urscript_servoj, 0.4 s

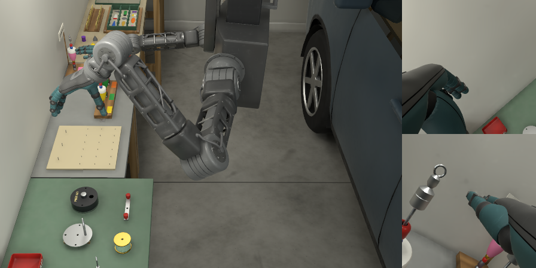R joints 19 42 -25 80 18 -23 30, 677 -401 140, 46 -1 -89, 89 0 46, 30, tips 55 104 75, 26 144 97, 4 153 102, -18 145 97. L joints -12 86 62 104 90 -104 10, 384 528 622, 0 0 -100, -100 0 0, 96, tips 15 12 123, 21 -106 124, 4 -106 125, -13 -107 122. Torso joints 522. Base. Camera -19 1464 1389, 7 -76 -65, -99 -13 4
servoj([0.3284, 0.7359, -0.4337, 1.3991, 0.3137, -0.4081, 0.5287]) # right
rq_move(176) # right
set_thumb([0.055, 0.104, 0.075]) # right
set_index([0.026, 0.144, 0.097]) # right
set_middle([0.004, 0.153, 0.102]) # right
set_ring([-0.018, 0.145, 0.097]) # right
servoj([-0.2060, 1.4974, 1.0859, 1.8079, 1.5781, -1.8084, 0.1760]) # left
rq_move(0) # left
set_thumb([0.015, 0.012, 0.123]) # left
set_index([0.021, -0.106, 0.124]) # left
set_middle([0.004, -0.106, 0.125]) # left
set_ring([-0.013, -0.107, 0.122]) # left
set_torso([0.522])
set_base([0.000, 0.000, 0.0000])

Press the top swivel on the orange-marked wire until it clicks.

servoj([0.3001, 0.7092, -0.4147, 1.3788, 0.2767, -0.3659, 0.5457]) # right
rq_move(177) # right
set_thumb([0.056, 0.104, 0.074]) # right
set_index([0.027, 0.144, 0.097]) # right
servoj([-0.2039, 1.4994, 1.0886, 1.8036, 1.5784, -1.8151, 0.1723]) # left
set_torso([0.521])
